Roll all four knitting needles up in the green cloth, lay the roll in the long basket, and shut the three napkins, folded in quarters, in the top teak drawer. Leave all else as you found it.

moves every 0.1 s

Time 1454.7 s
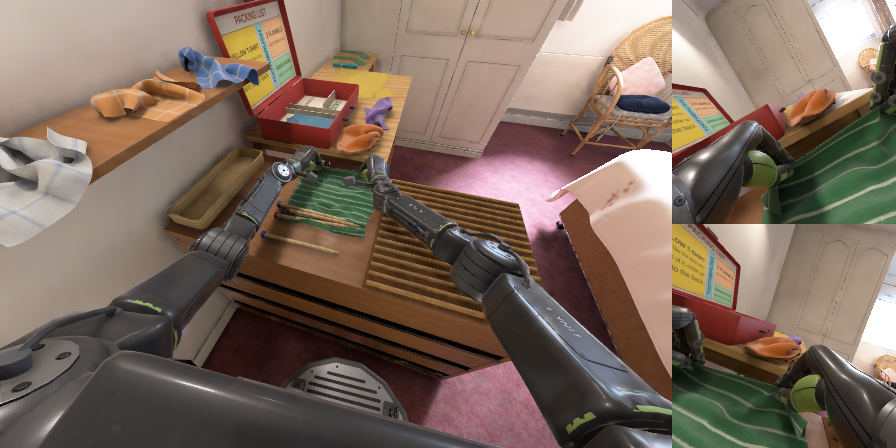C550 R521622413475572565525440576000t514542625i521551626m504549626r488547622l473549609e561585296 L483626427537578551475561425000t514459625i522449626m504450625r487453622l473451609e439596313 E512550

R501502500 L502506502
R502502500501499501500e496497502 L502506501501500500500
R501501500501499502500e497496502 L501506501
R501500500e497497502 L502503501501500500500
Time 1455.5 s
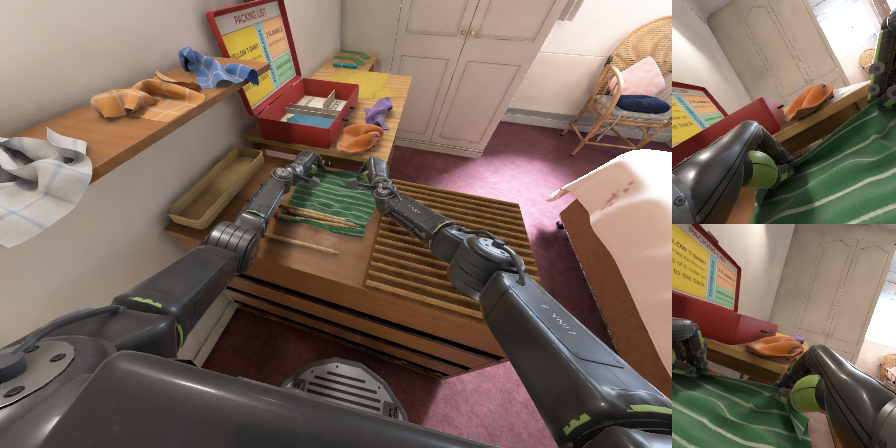C550 R521624413472570565525440576000t514542625i521551626m504549626r488547622l473549609e559584297 L484631429538577552475562426000t514460625i521449626m504449625r487451622l472448610e445594315 E512550

L501497500t501503499i500494499m500494500r500493500l500493500
Lt502508499i500488498m500492500r500492500l500493499
L500497498t500506500i500492500l501496499
L500496498t500506501i500494501m500494501r500494500l501494499
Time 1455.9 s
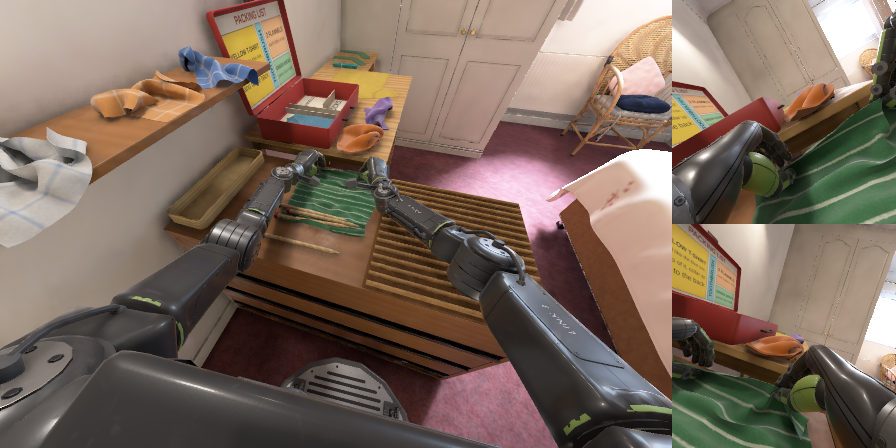C550 R521624413472570565525440576000t514542625i521551626m504549626r488547622l473549609e559584297 L484630430538577552475562426012t515467624i521438624m504440625r487440622l472438609e446593316 E512550

L500495498t500504501r500496500l500496500
L500493498m500498500
L500489496499500501500t500502500i500499500m500498500r500498500l500498500
L500484495498500501500l500499500
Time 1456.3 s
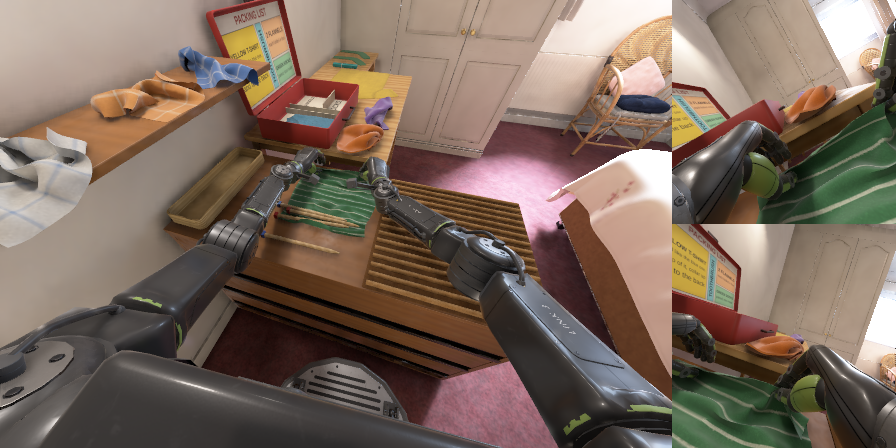C550 R521624413472571565525440576000t514542625i521551626m504549626r488547622l473549609e559584297 L484628430537577552475562425019t515470625i521436625m504436626r487436622l472433609e443593315 E512550

L500482494498500500500i500499500l500499500
L500483494497501500500t500501500i500499500r500499500e485498500
L500487495e488497501
L500491497499500500500
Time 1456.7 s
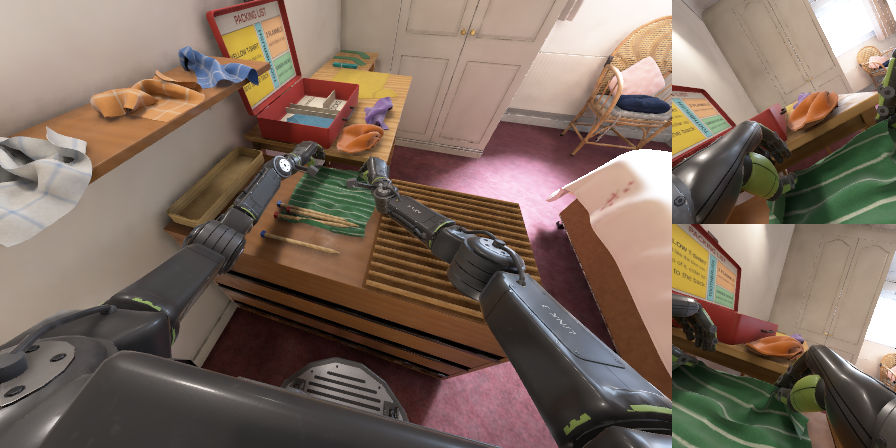C550 R521624413472571565525440576000t514542625i521551626m504549626r488547622l473549609e559584297 L483622428537579549474559424021t515471625i521435625m504435626r487434622l472433609e437593315 E512550

hold
hold
hold
hold
hold
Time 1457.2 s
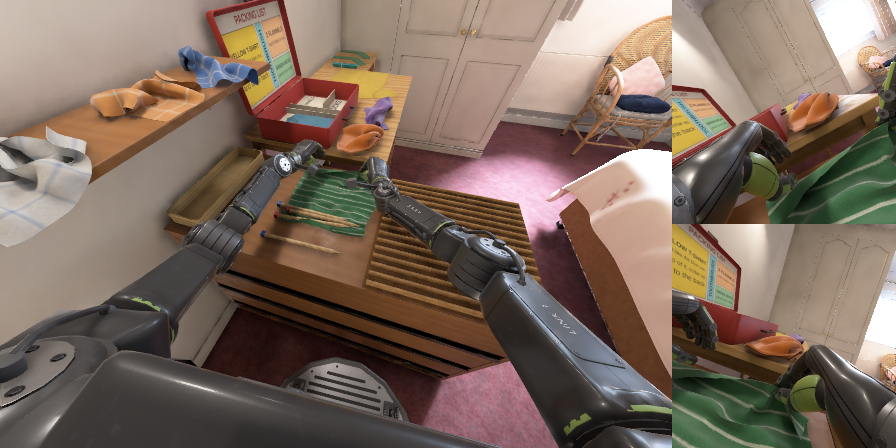C550 R521624413472571565525440576000t514542625i521551626m504549626r488547622l473549609e559584297 L483621428537579548474559423022t515472625i521435625m504435626r487434622l472433609e436593315 E512550

L501498497
hold
hold
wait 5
L500494493499500501500t500501500i500499500m500498500r500499500l500498500
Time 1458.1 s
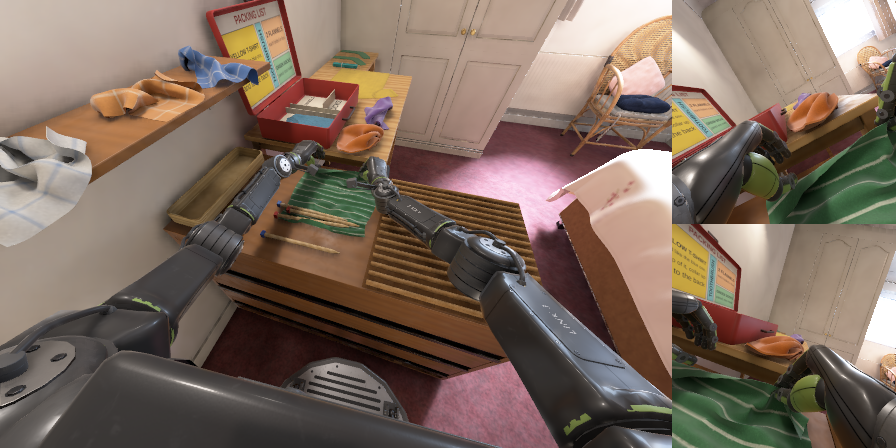C550 R521624413472571565525440576000t514542625i521551626m504549626r488547622l473549609e559584297 L483621428537579548474559423022t515472625i521435625m504435626r487434622l472433609e436594315 E512550

L499491488498499502500t500503500i500497500m500497500r500497500l500497500
L498489484497499503500
L498488481496499503500t500503500i500497500m500497500r500497500l500497500
L498489479495499503500l500498500
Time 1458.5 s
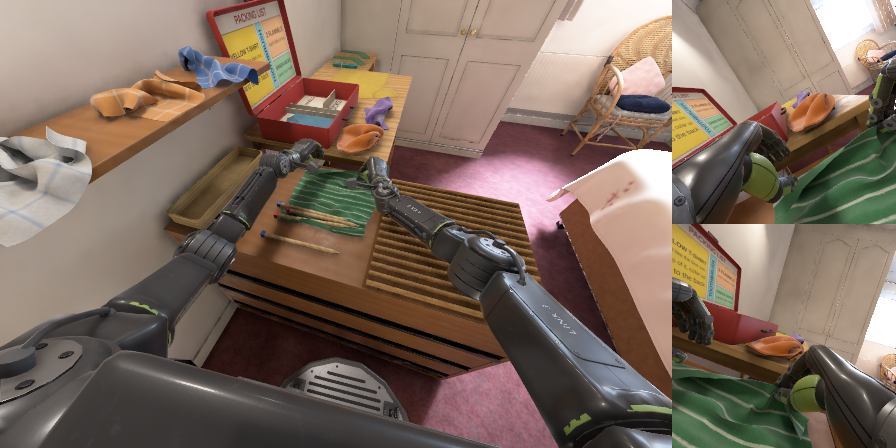C550 R521623413472570565525440576000t514542625i521551626m504549626r488547622l473549609e559584297 L482618423533582546473555421027t515474625i521432625m504432626r487431622l472430609e432598311 E512550

L498492478495500503500t500502500i500498500m500498500r500498500l500498500
L497495476495500503500
L497497473494499504500t500502500i500498500m500498500r500498500l500498500
L497498469493499504500
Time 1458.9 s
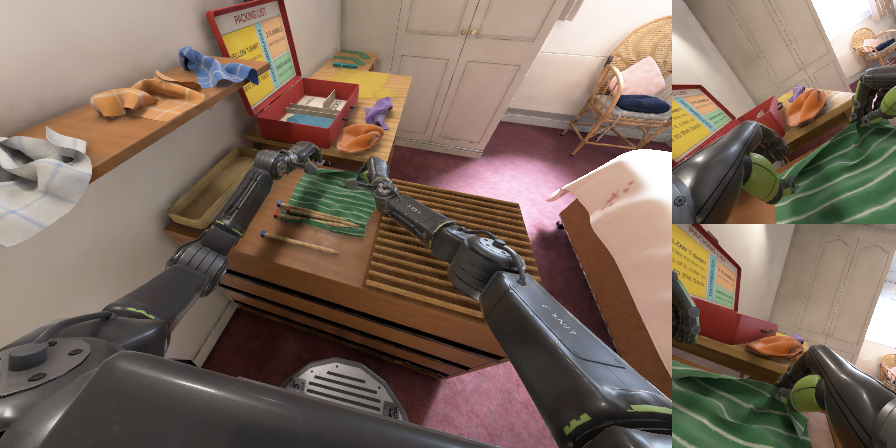C550 R521624413472571565525440576000t514542625i521551626m504549626r488547622l473549609e559584297 L481616411528588539472546416032t515477625i521430625m504430626r487429622l472427609e427602306 E512550

L498498466492500505500t500502500i500498500m500498500l500498500
L498499463491500505500
L498499462491500505500t500502500i500498500m500498500r500498500l500498500
L498499462491500505500i500499500
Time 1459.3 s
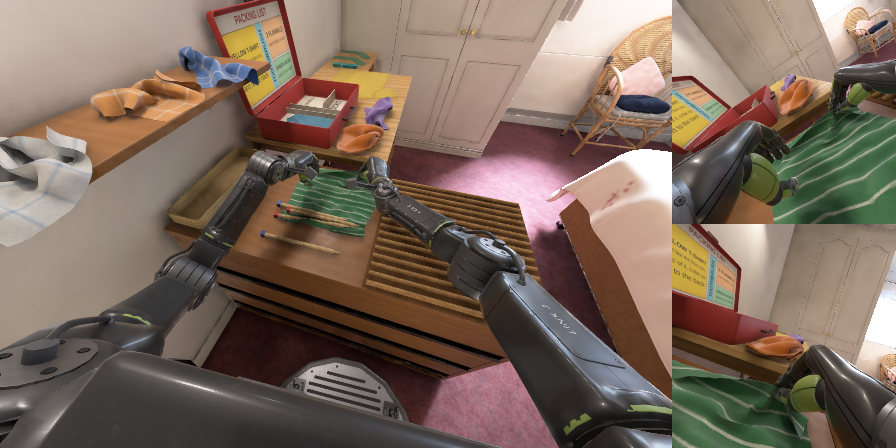C550 R521623413472570565525440576000t514542625i521551626m504549626r488547622l473549609e559584297 L479616395521594528470534411036t514478625i521427625m504427626r487427622l472425609e421605301 E512550

L497498462492500505500t501502500i500498500m500498500r500498500l500498500
L497499464492500504500i500499500
L497499467493500504500t500502500i500498500r500498500l500498500
L498500468494500503500i500499500
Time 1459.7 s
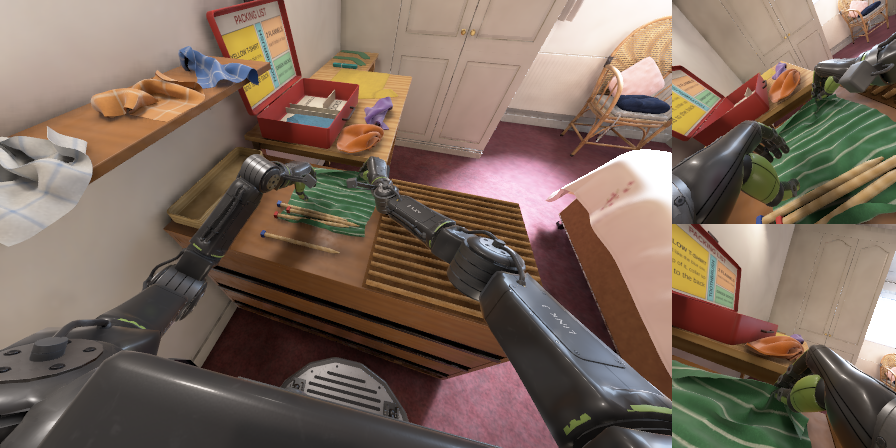C550 R521623413472570565525440576000t514542625i521551626m504549626r488547622l473549609e559584297 L477616382516597519469523408039t515480624i521426625m504426626r487425622l472423609e417607297 E512550

L497501469494500503500t500502500i500499500m500499500
L497503470494500503500i500499500l500499500
L497504470494500503500t500502500i500498500m500498500r500499500l500498500
L496506469495500503500l500499500
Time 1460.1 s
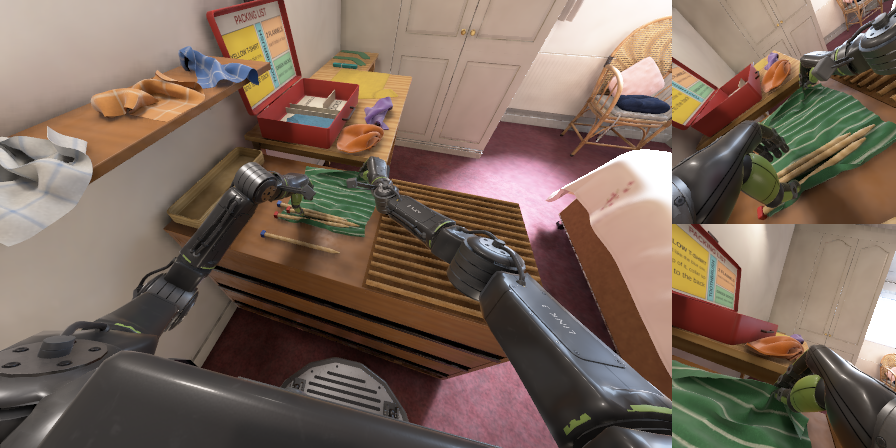C550 R521623414472571565525440576000t514542625i521551626m504549626r488547622l473549609e559584297 L475617367511599510469513406043t515482624i521424625m504424626r487424622l472421609e413609293 E512550

L496506470495500503500t500502500m500498500r500498500l500499500
L497507472495499502500i500499500l500499500
L497507474496499502500t500502500i500498500m500498499r501498500l500498500
L497506477497500502500
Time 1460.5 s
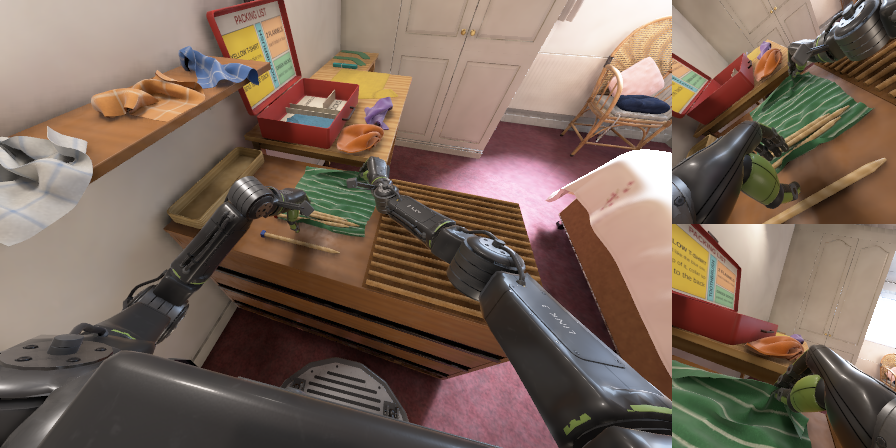C549 R521623414472571565525440576000t514542625i521551626m504549626r488547622l473549609e559584297 L473621354508600504470506405047t515484624i521422625m504422626r487422622l472420609e409610287 E512550

L497505480497500502500r500498500l500498500
L498505483497500502500t500501500m500499500
L499503487498500501500
L499501492
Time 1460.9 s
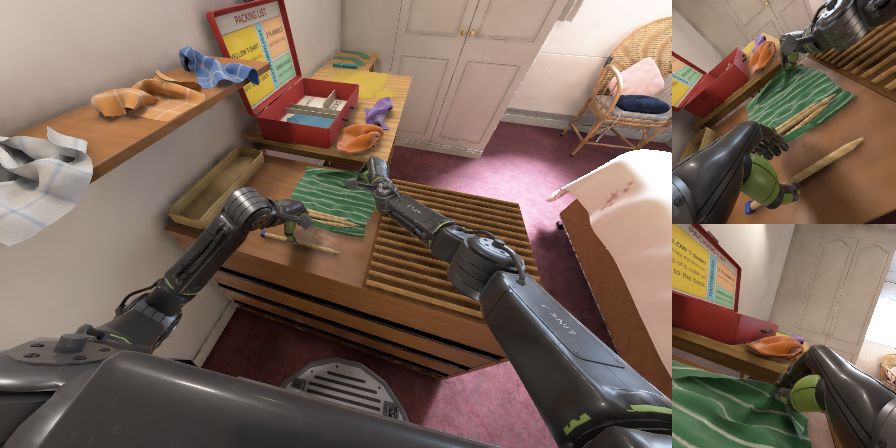C549 R521623414472571565525440576000t514542625i521551626m504549626r488547622l473549609e559584297 L471623348506600501470503405049t515485624i521421625m504421625r487420622l472418609e407611284 E512550

L500500497499500500500
hold
hold
hold
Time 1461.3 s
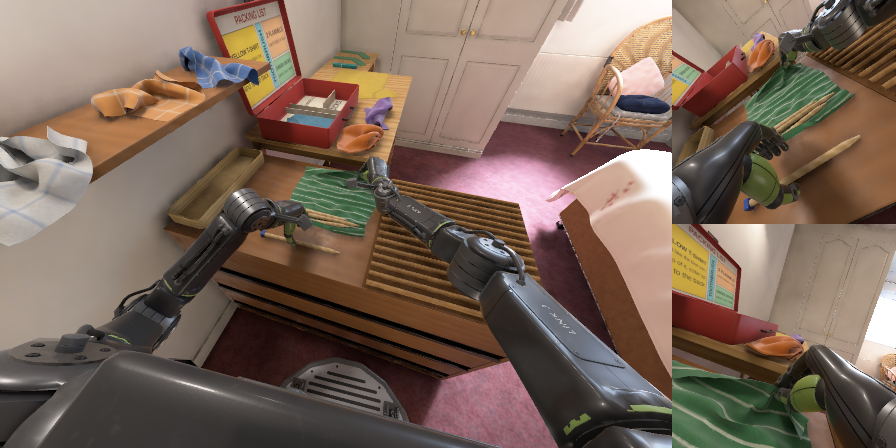C549 R521623414472571565525440576000t514542625i521551626m504549626r488547622l473549609e559584297 L471623346506600500470501405049t515485624i521421625m504421625r487420622l472418609e407611284 E512550

hold
hold
L500499500
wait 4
Lt500504501i499495501m500506498r500502499
Lt500512501i497486501m501521487r501517493l501506500
Lt500520500i495481500m501532469r501532477l505531490
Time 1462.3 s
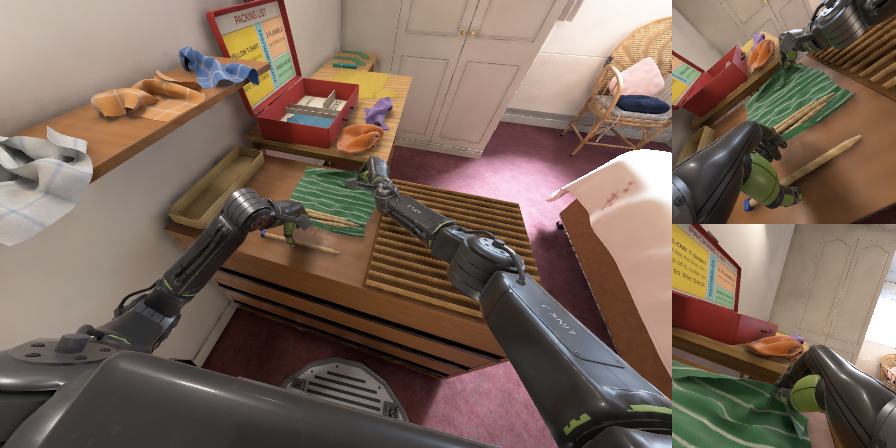C549 R521623414472571565525440576000t514542625i521551626m504549626r488547622l473549609e559584297 L471623347506600500470501405055t515494626i519411627m505437616r488433617l473423609e407611284 E512550

Lt500521498i495480497m502525461r502535455l507543469
Lm501512470r503520455l505530455
Ll501510465
Lt501503499m500502493l500500485
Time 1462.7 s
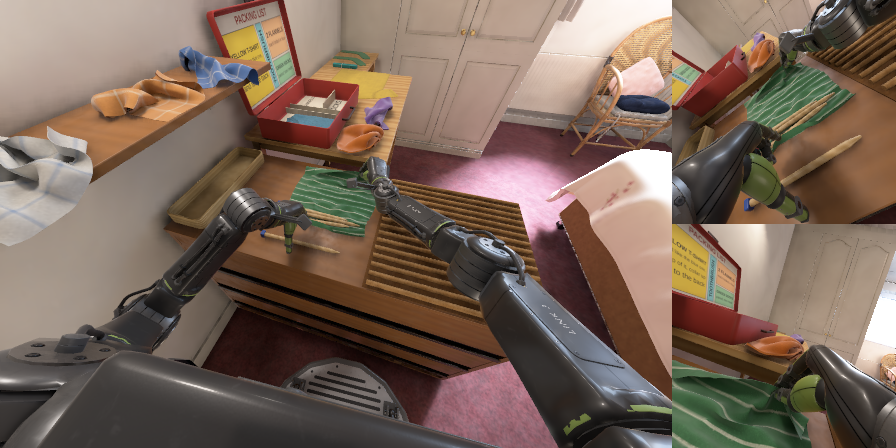C549 R521623414472571565525440576000t514542625i521551626m504549626r488547622l473549609e559584297 L471623347506600500470501405070t515511623i515395624m506456580r490460569l479462565e407611284 E512550

Lm500501495r500499497
Lm500500496l501500498
Lr500500499
hold
Lt500495502i500505502l500500499
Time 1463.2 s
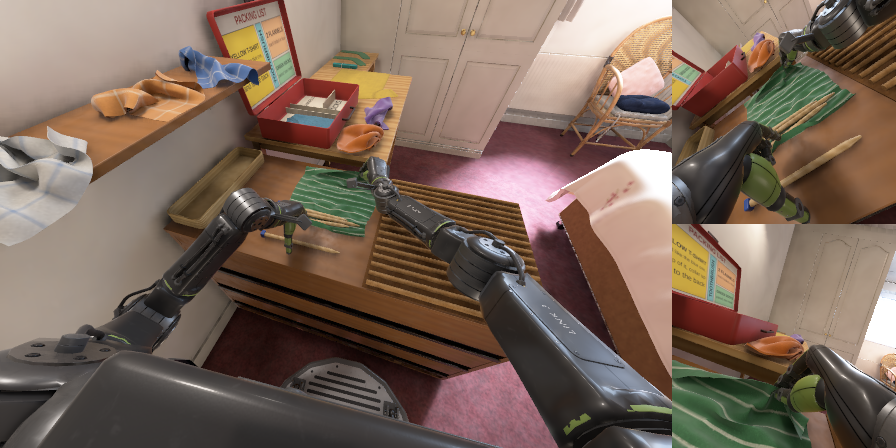C549 R521623414472571565525440576000t514542625i521551626m504549626r488547622l473549609e559584297 L471623347506600500470501405072t515512623i515395624m506456574r490460566l479462561e407611284 E512550

hold
L500500499t500491501i500509501l500499499
L500501499i500505500
L499502498t500491500i500504500
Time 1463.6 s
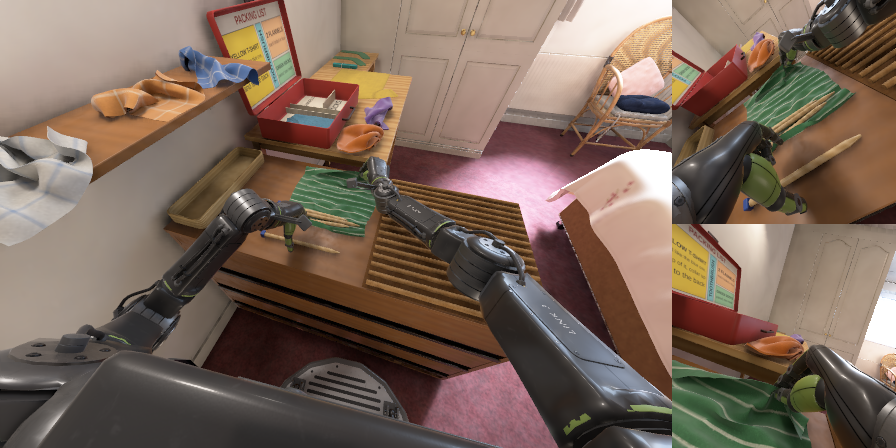C549 R521623414472571565525440576000t514542625i521551626m504549626r488547622l473549609e559584297 L471624347506600500470501405057t516502624i515404625m506456574r490460566l479461560e407611283 E512550

L499502498t500496500i500505500
L499501499499499501500t500495499i500509496
L499501499t500495496i500510490
L499502498t500494494i500507490
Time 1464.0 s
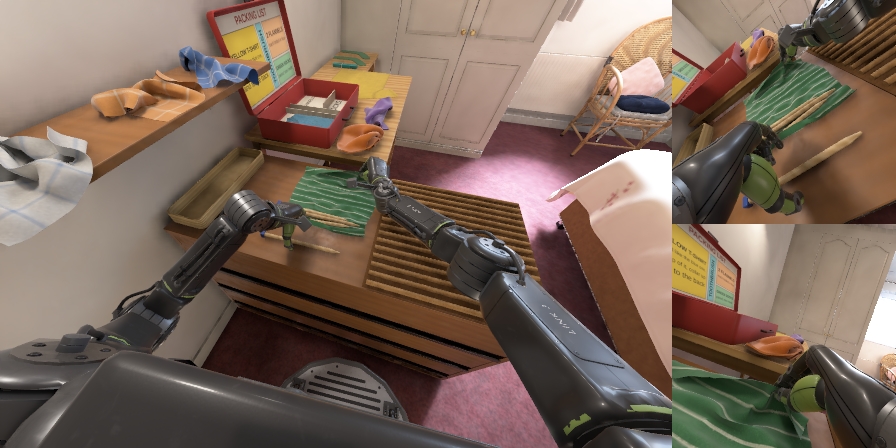C549 R521624414472571565525440576000t514542625i521551626m504549626r488547622l473549609e559584297 L470625346505600499471500404043t516494622i515416618m506456574r490460566l479461560e406611283 E512550

L499503498t500490487i500503492
L499502498t500489486i501508491
L499502499t500489489i501509493
L500502499t499500500i500502498m500500499l500500499
